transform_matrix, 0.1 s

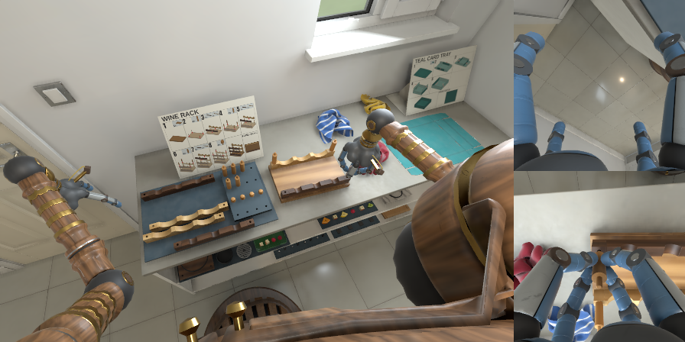R 509 -572 119, -1 0 -100, 74 68 0, 14, tips 0 -17 178, 17 0 178, 0 17 178, -17 -1 178. L 638 479 125, 0 0 -100, 0 -100 0, 195, tips 0 110 179, 110 0 179, 0 -110 179, -110 0 179. Base. Head -18 56. Camera 104 -23 941, 53 -17 -83, -30 -95 0
right matrix: -0.675 0.738 -0.005 0.509 0.738 0.675 0.000 -0.572 0.004 -0.004 -1.000 0.119; gripper: 0.014; thumb: 0.000 -0.017 0.178; index: 0.017 0.000 0.178; middle: 0.000 0.017 0.178; ring: -0.017 -0.001 0.178
left matrix: 1.000 0.000 -0.002 0.638 0.000 -1.000 0.001 0.479 -0.002 -0.001 -1.000 0.125; gripper: 0.195; thumb: 0.000 0.110 0.179; index: 0.110 0.000 0.179; middle: 0.000 -0.110 0.179; ring: -0.110 0.000 0.179
base: 0.000 0.000 0.000
head: -0.307 0.979

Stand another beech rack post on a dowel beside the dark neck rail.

right matrix: -0.676 0.737 -0.005 0.509 0.737 0.676 -0.001 -0.573 0.002 -0.004 -1.000 0.113; gripper: 0.000; thumb: 0.000 -0.001 0.169; index: -0.007 -0.003 0.164; middle: 0.000 -0.004 0.165; ring: 0.006 0.002 0.164
